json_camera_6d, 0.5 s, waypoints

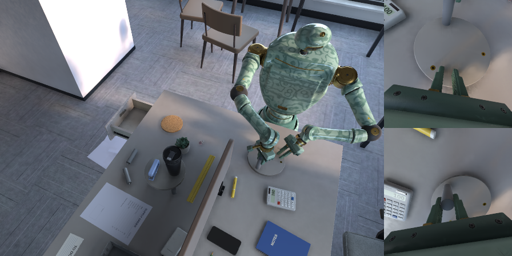R 368 171 1422, 1 62 78, -39 -72 58, 25. L 501 153 1512, -61 62 49, -28 -75 60, 19. Base. Camera 2053, -1 -62 -78
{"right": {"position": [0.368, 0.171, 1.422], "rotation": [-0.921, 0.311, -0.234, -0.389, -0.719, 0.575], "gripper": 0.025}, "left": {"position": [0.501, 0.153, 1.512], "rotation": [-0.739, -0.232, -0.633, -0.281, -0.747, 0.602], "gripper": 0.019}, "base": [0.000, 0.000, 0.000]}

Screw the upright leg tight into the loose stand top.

{"right": {"position": [0.366, 0.171, 1.421], "rotation": [-0.761, -0.501, 0.413, 0.648, -0.606, 0.460], "gripper": 0.015}, "left": {"position": [0.502, 0.157, 1.517], "rotation": [-0.746, -0.222, -0.628, -0.284, -0.747, 0.601], "gripper": 0.019}, "base": [0.000, 0.000, 0.000]}
